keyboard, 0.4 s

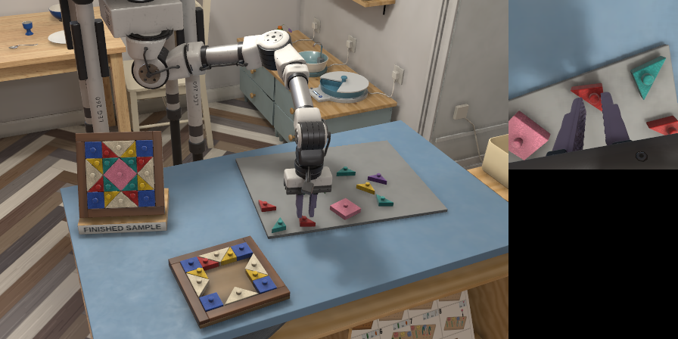R 140 886 1172, 0 100 1, -99 0 -12, 20. Base. Camera 936, 1 54 84, 100 -1 0

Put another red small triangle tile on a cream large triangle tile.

> f10 s1
